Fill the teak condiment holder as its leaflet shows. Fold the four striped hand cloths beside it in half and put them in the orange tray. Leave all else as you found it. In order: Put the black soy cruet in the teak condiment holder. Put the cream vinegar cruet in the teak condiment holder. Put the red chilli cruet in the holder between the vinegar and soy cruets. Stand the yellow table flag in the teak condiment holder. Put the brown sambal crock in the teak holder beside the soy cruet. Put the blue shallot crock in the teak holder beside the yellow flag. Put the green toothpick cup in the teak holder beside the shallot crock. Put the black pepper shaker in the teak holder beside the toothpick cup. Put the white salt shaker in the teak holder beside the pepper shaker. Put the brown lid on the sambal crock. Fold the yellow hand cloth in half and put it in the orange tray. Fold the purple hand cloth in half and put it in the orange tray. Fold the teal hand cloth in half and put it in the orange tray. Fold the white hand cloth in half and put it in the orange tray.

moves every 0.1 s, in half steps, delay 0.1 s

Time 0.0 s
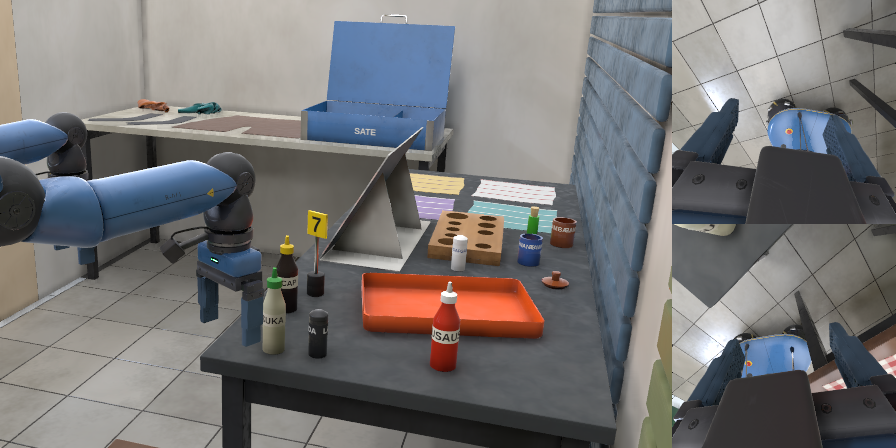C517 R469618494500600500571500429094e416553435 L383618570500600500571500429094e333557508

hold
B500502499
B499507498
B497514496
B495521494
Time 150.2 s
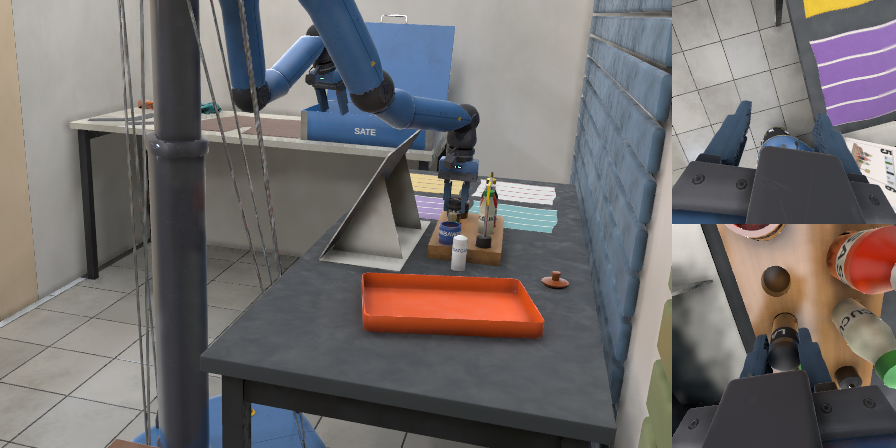C517 R582621687499600500597501475032e524542638 L504576789522594527576500435068e449555715

R500506500
R500506500
R498508499
R498508499
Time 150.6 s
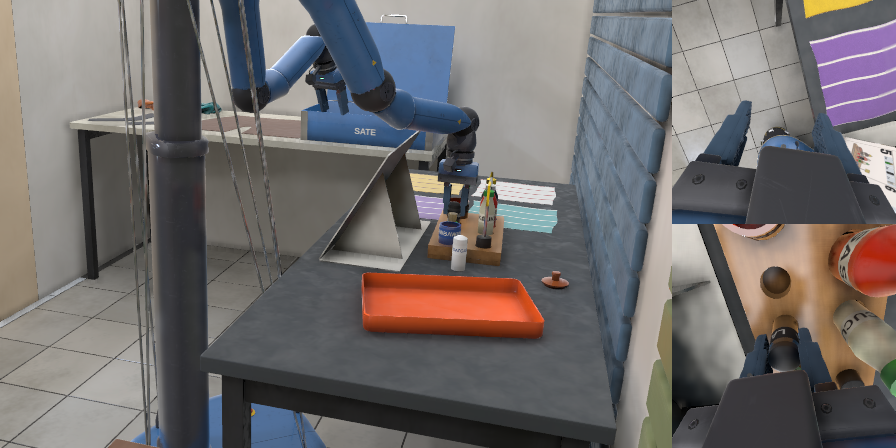C517 R582623687499600500597501475032e525541638 L504576789522594527576500435068e449555715

R500508500
R502506501
R500506500
R498508499
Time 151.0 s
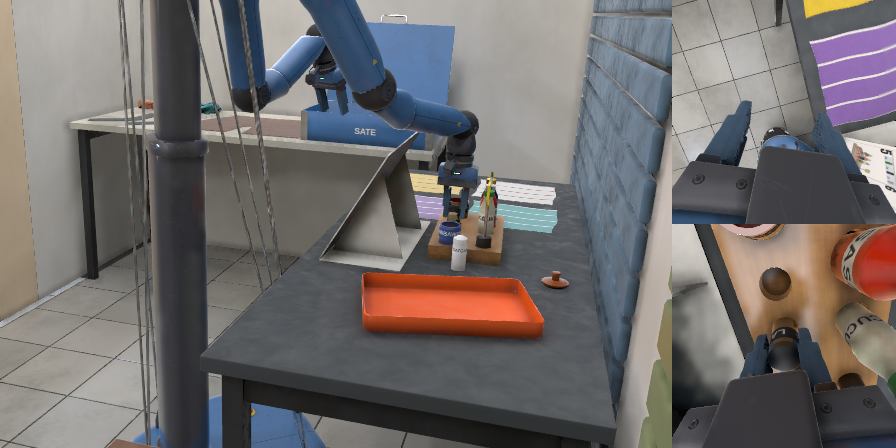C517 R582625687499600500597501475032e525541639 L504576789522594527576500435068e449555715

R498508499
R498508499
R500500500
hold
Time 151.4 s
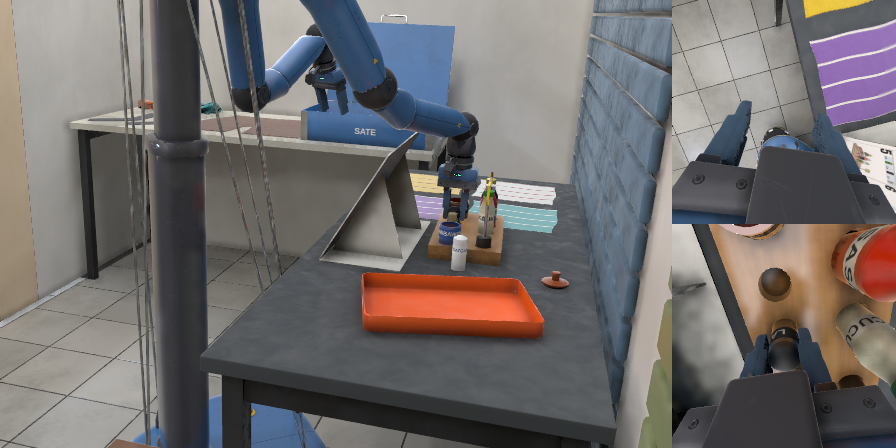C517 R582626687499600500597501475032e526540639 L504575789522594527576500435068e449555715

hold
hold
hold
hold
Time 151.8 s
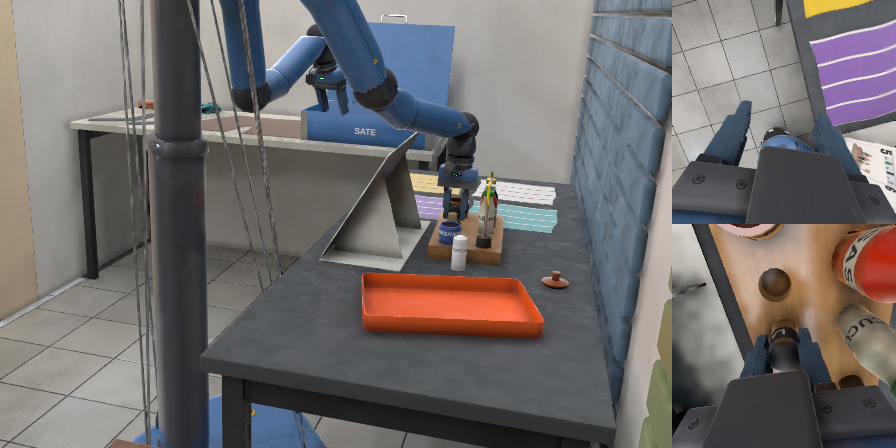C517 R582626688499600500597501475031e526540639 L504576789522594527576500435068e449555715

R498500499500500500515
hold
hold
hold
hold
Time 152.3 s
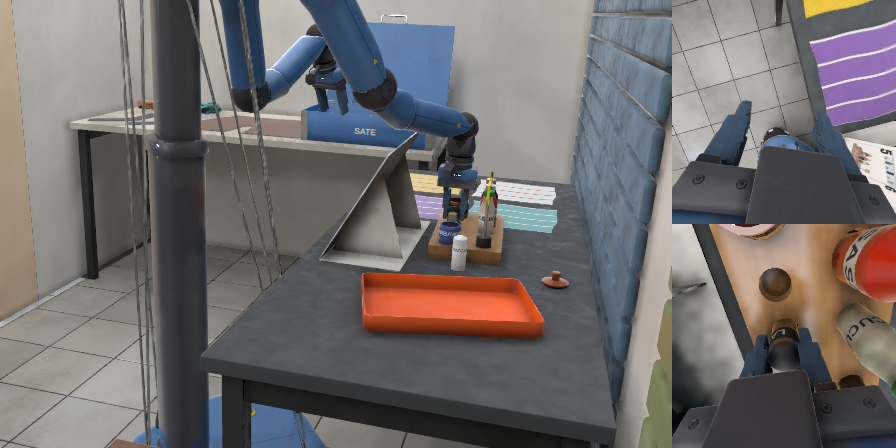C517 R582626687499600500597501475038e525540639 L504576789522594527576500435068e449555715

hold
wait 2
R500480500
R498460499
R497446497
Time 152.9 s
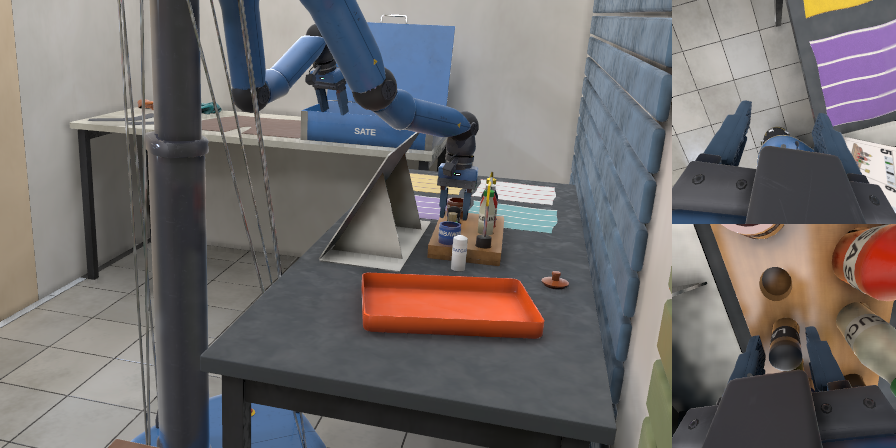C517 R582625687499600500597501475046e525541639 L504576789522594527576500435068e449555715

R497438492
R494440478503500497500
R490452463508500497500
R488468447510502498500
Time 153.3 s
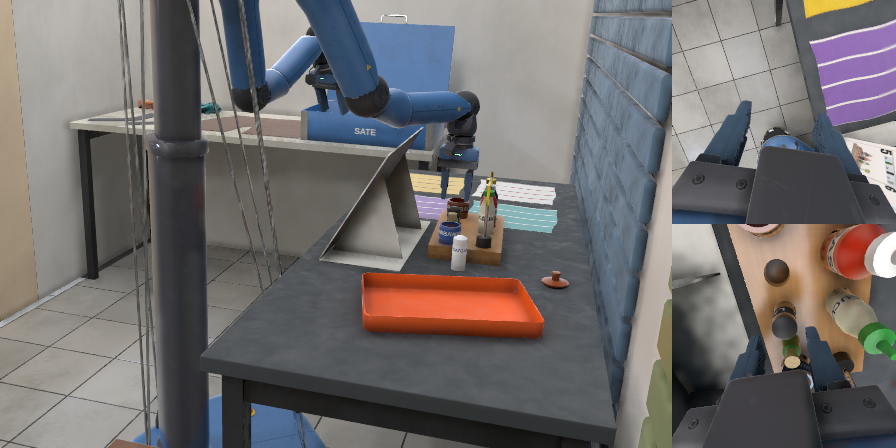C517 R582612685500600501597500476046e520545634 L504576789522594527576500435068e449555715

R490478434512502497500
R490488428512500497500
R492496429511500496503
R495502428510500498500
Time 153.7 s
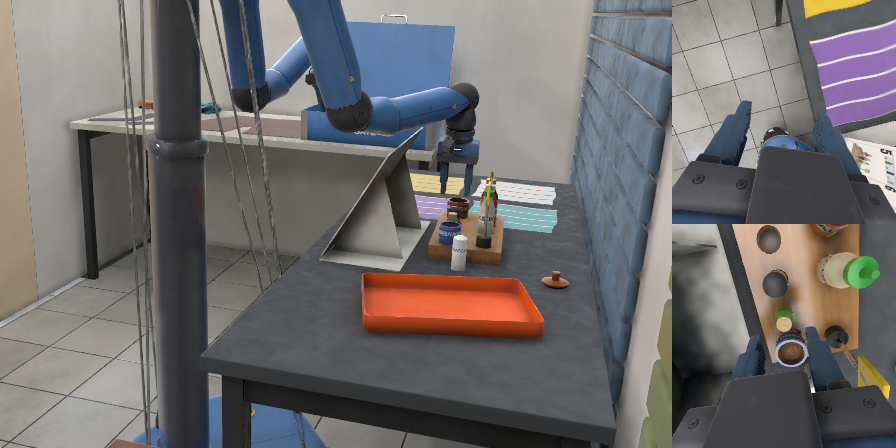C517 R579606672502599510597500475046e511551622 L504576789522594527576500435068e449555715

R497508429510500498504
R497510429508498497500
R497510427508498497500
R497510427510500498500
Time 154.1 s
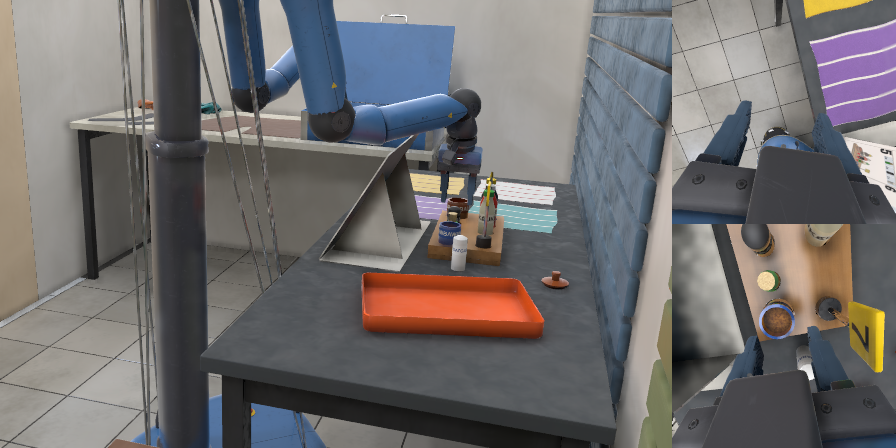C517 R578607656504598518597500476050e502554613 L504576789522594527576500435068e449555715

R497512427510500498503
R496512426508500497500
R496510430508500497500
R498508449507498499500
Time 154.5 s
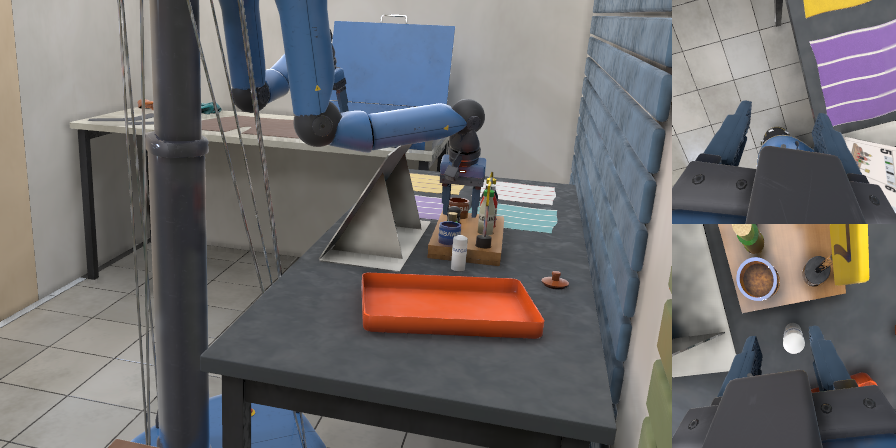C517 R577610639506597525597500476053e496556608 L504576789522594527576500435068e449555715

R498504469
R499502487500500500500
hold
R500500500
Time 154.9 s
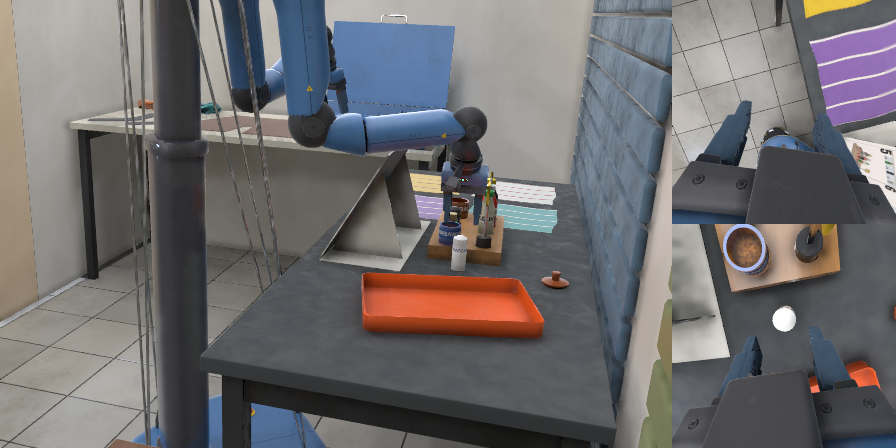C517 R577611631507596529597500477053e494556607 L504575789522594527576500435068e449555715

hold
R500500500
R501508503
R501520507500500500497
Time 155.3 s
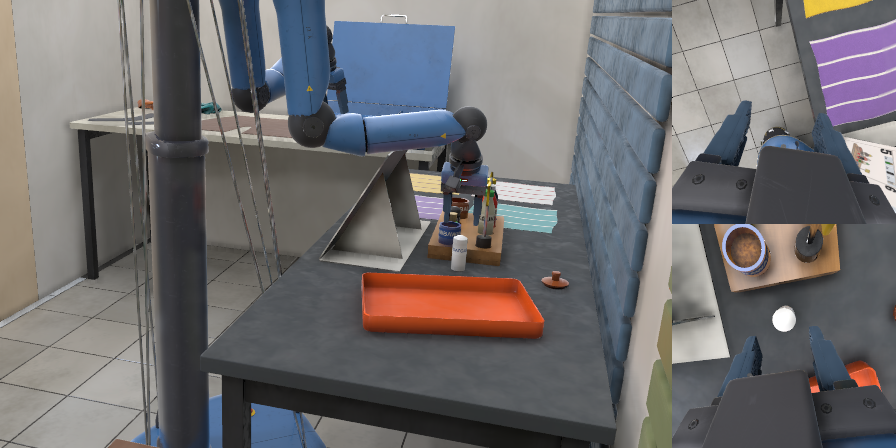C517 R577611631507596528597500477053e494556607 L504576789522594527576500435068e449555715

R502530510
R503536512
R505538513
R503540512501500498496
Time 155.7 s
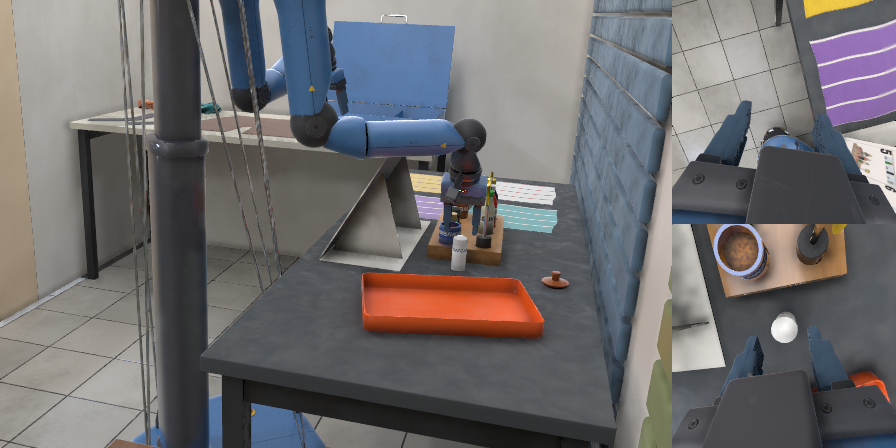C517 R578619634507596528597500477050e495556607 L504576789522594527576500435068e449555715

R501540512
R501536512
R503528508
R502516505
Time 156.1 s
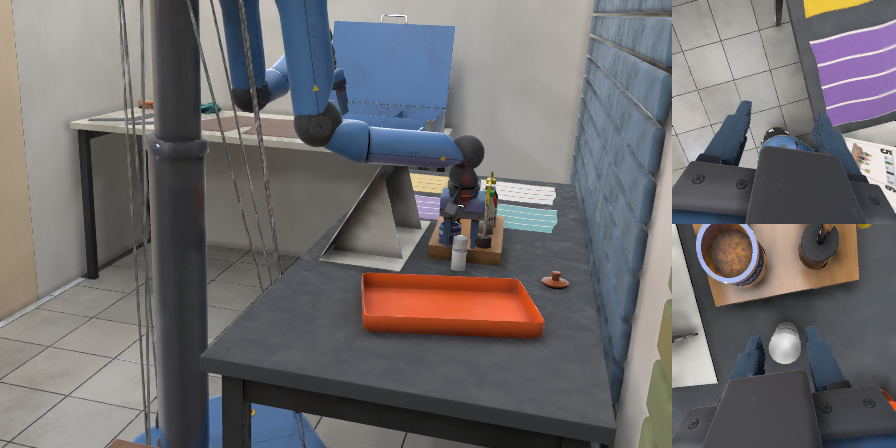C517 R578627636507596529597500477047e496556608 L504576789522594527576500435068e449555715

R501506503
R500502500
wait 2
R500498500500500500494
hold
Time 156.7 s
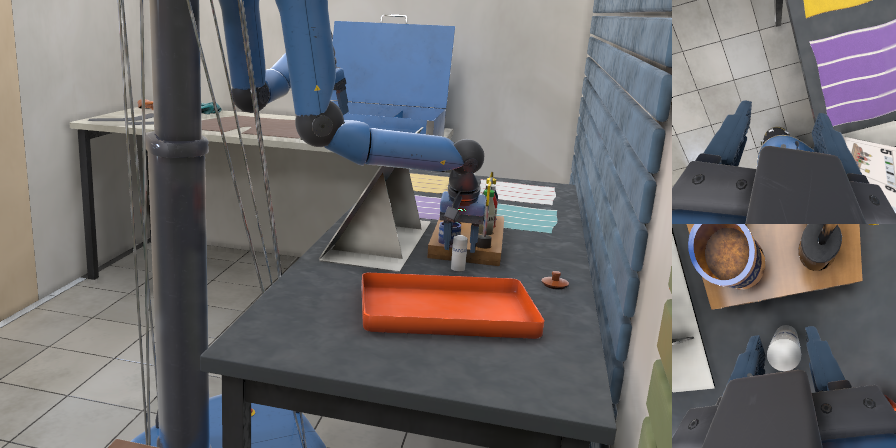C517 R579629637507596529597499477047e497556608 L504576789522594527576500435068e449555715

R500500500
R500500500500500500494
hold
R498500499500500500494
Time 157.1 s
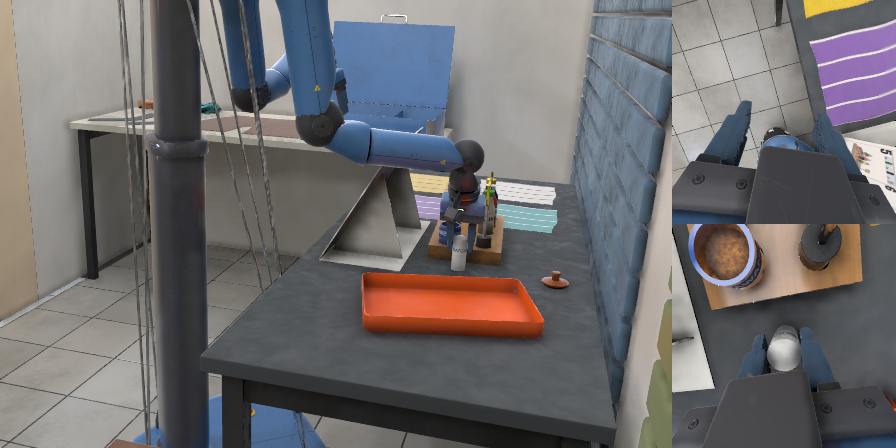C517 R579629637507596529597500477035e497555608 L504576789522594527576500435068e449555715

hold
R500500500500500500494
hold
R500500500500500500494
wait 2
R498480499
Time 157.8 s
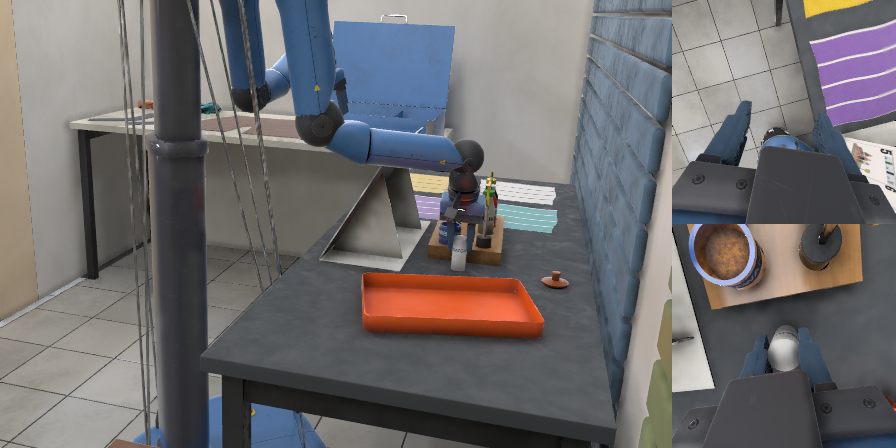C517 R579629637507596529597499477031e497556608 L504576789522594527576500435068e449555715

R498458499
R496440498
R495426498
R494424504
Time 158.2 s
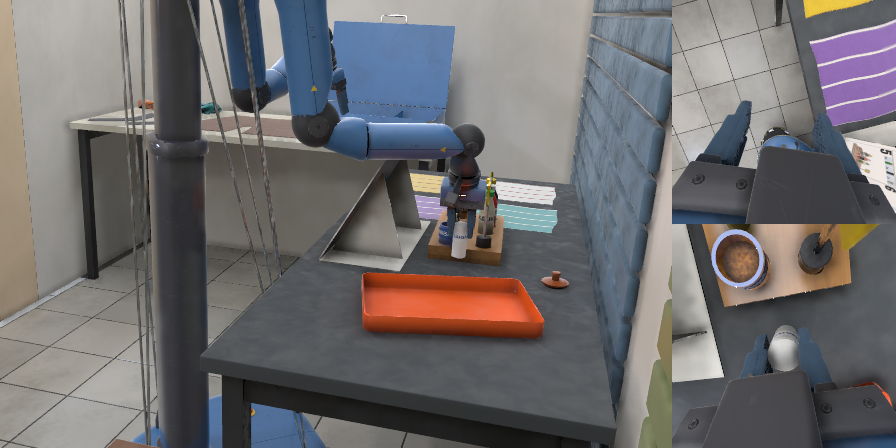C517 R578619637508596529597499477031e495556608 L504576789522594527576500435068e449555715

R493430516
R491440535
R491448551
R493454560
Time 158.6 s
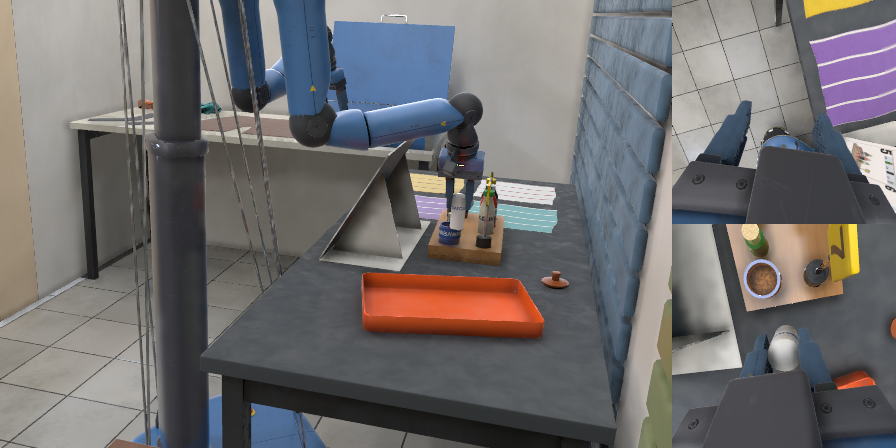C517 R576604642508596528597499477031e494556608 L504575789522594527576500435068e449555715

R495462566
R502472571
R507482573
R513490576
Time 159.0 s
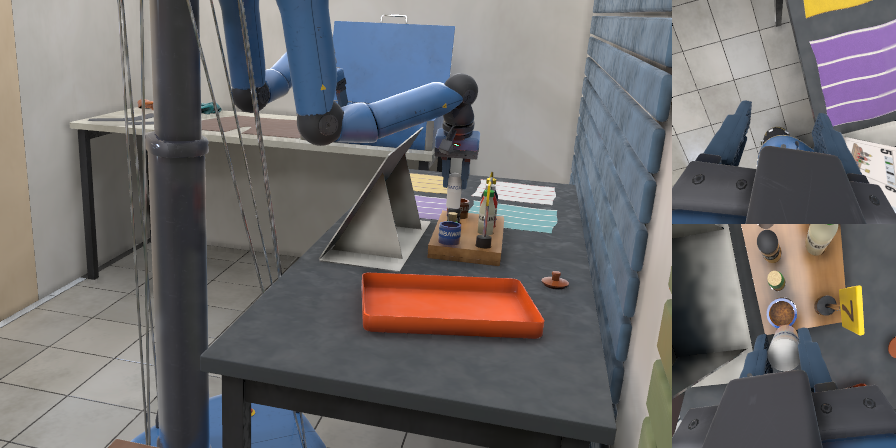C517 R576596657507596528597499477031e498555611 L504576789522594527576500435068e449555715

R516494577
R518496578
R518496578
R516498577
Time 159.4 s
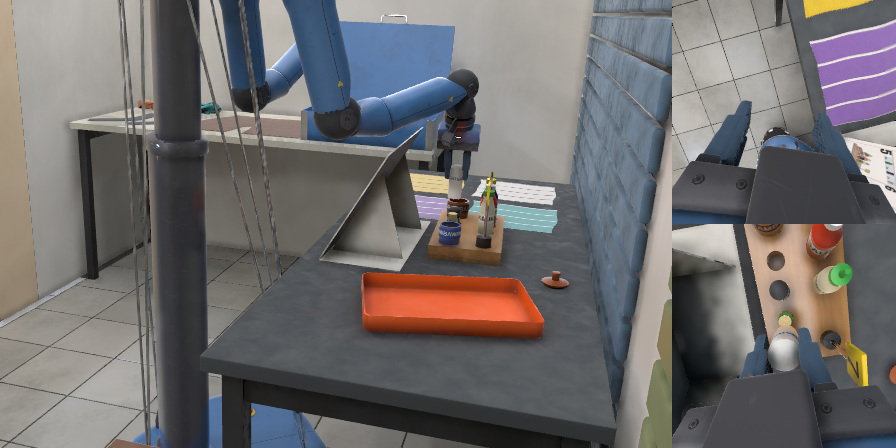C517 R580595674507596528597500477031e506553617 L504576789522594527576500435068e449555715

R516500577
R517504575
R520508574
R518514569
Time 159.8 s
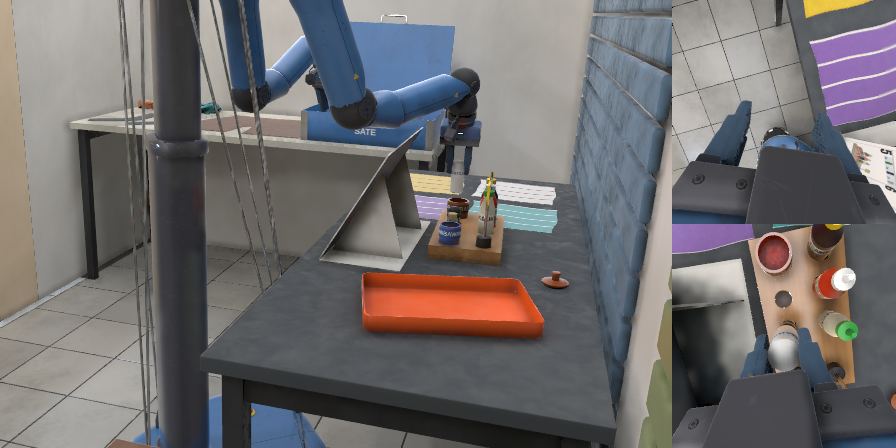C517 R583596692507596528597500477031e514549627 L504576789522594527576500435068e449555715

R515520559
R508524532
R503524508
R499514497
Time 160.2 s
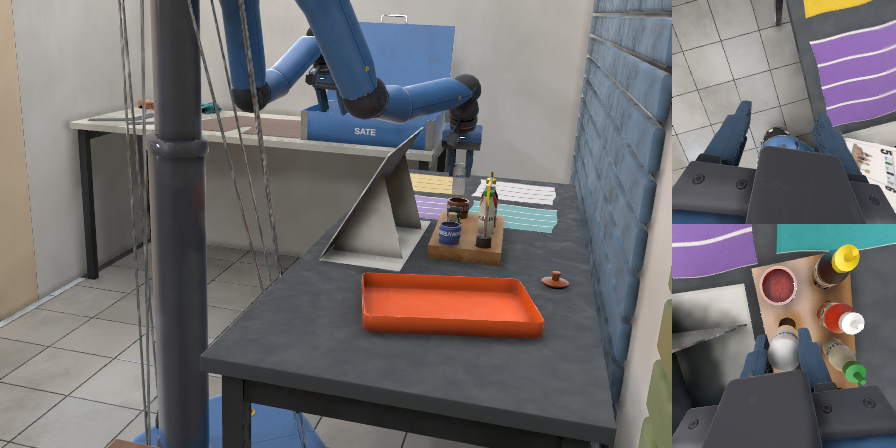C517 R586601702507596528597500477031e520545634 L504576790522594527576500435068e449555715

hold
hold
hold
R500508500
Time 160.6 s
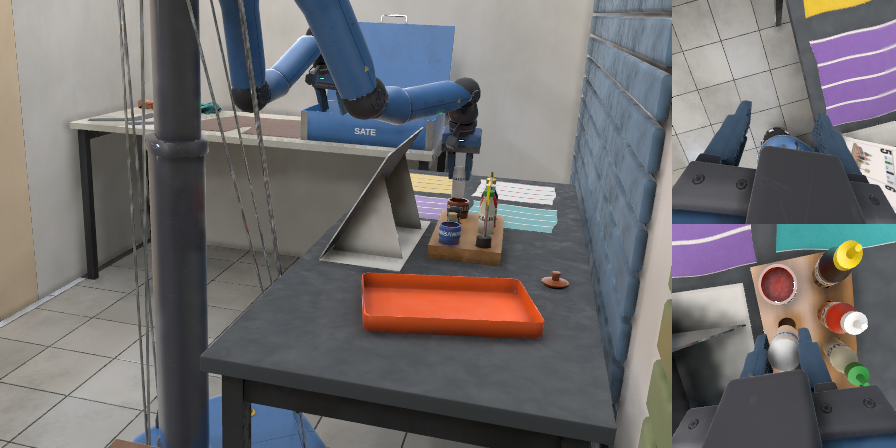C517 R586602702507596529597499477031e520545634 L504575789522594527576500435068e449555715

R500518500
R500528500
R500534500
R500536500
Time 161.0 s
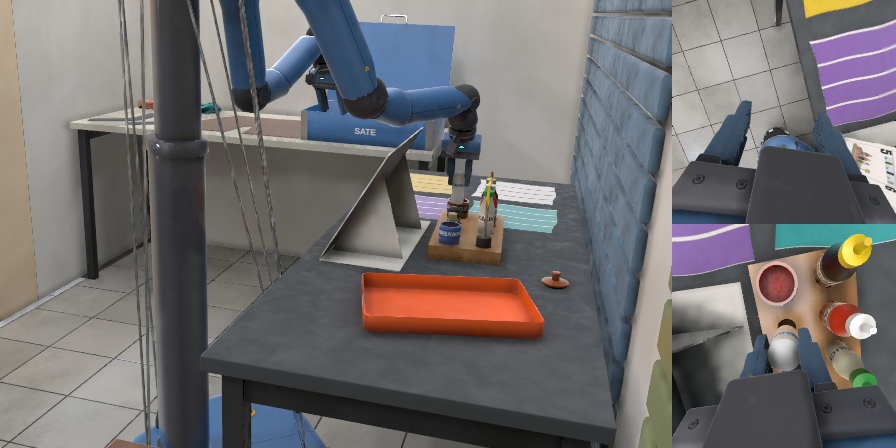C517 R586608702507596529597500477031e520545634 L504576789522594527576500435068e449555715

R498536499
R498536499
R500534500
R500524500
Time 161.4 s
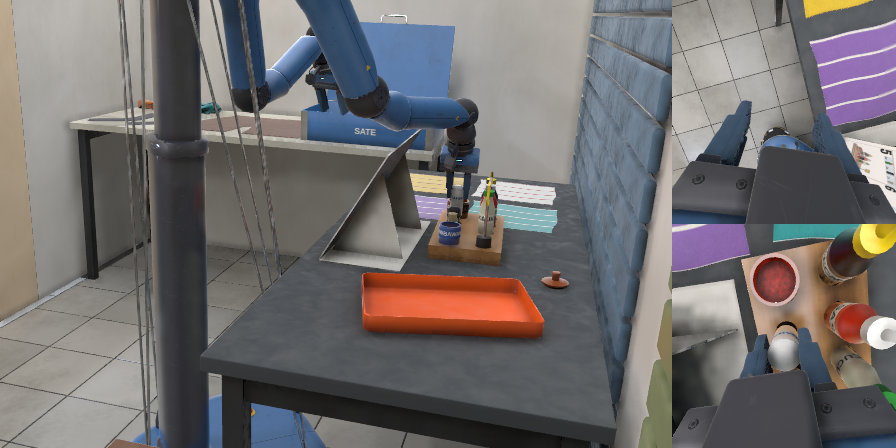C517 R586616702507596528597500477031e521544635 L504576789522594527576500435068e449555715

R500514500
R500506500
hold
hold
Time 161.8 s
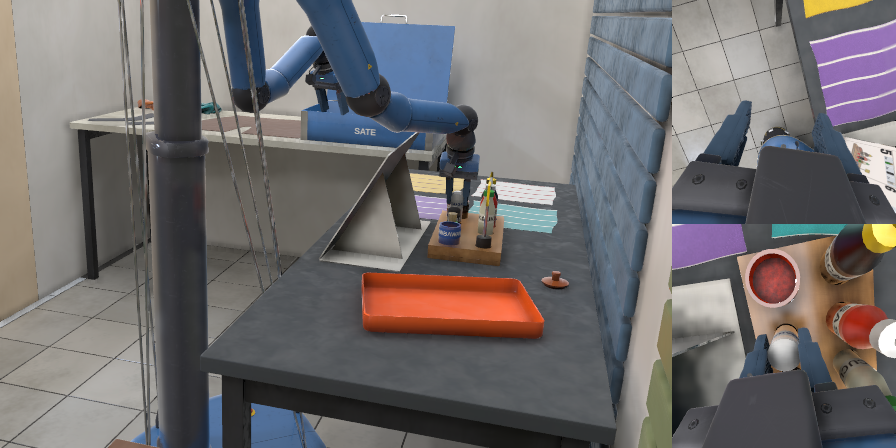C517 R586619702507596529597499477031e522543636 L504576789522594527576500435068e449555715

hold
R498500499
R498502499
R498504499
R500506500
R500508500
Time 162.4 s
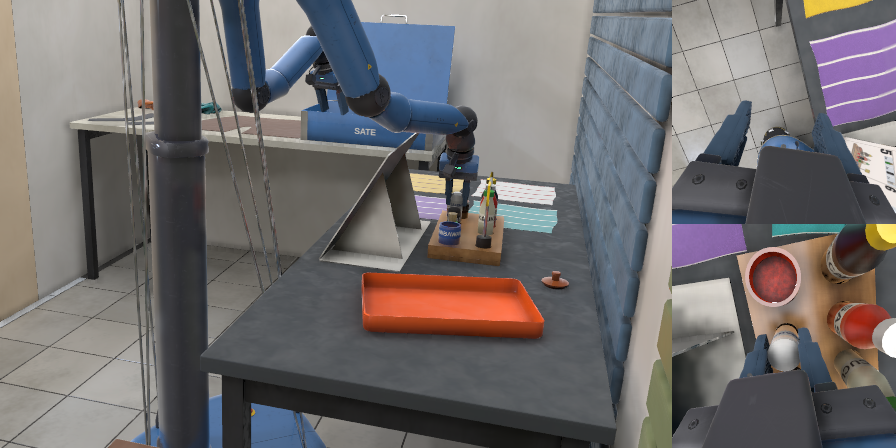C517 R586620702507596529597499477031e522544636 L504576789522594527576500435068e449555715

R500508500
R500508500
R500508500
R498508499
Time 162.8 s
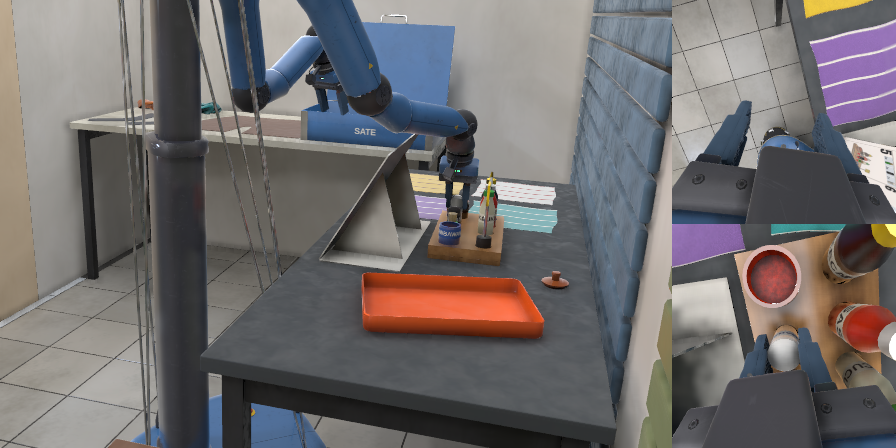C517 R586622702507596529597500477031e522543636 L504576789522594527576500435068e449555715

R498506499
R500506500
R500508500
R501508498
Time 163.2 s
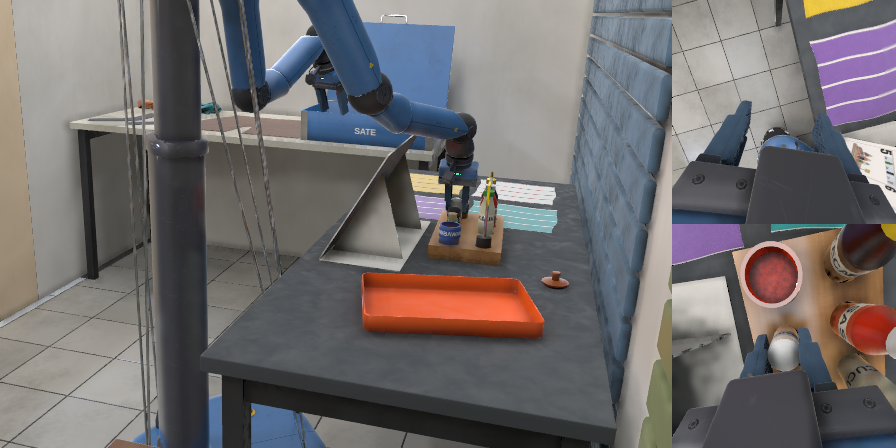C517 R586624702507596529597500477031e523543637 L504576789522594527576500435068e449555715

R501508498
R500508500
R500506500
R500506500
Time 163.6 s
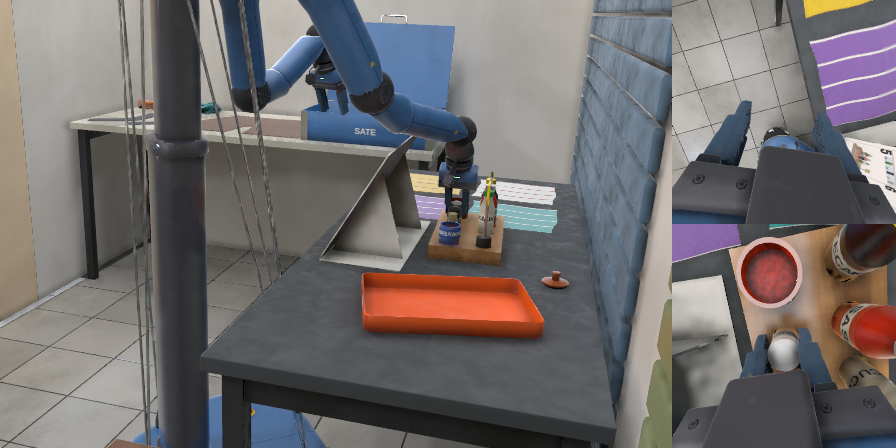C517 R586626702507596529597499477031e524542637 L504576789522594527576500435068e449555715

R498510499
R500500500
hold
hold
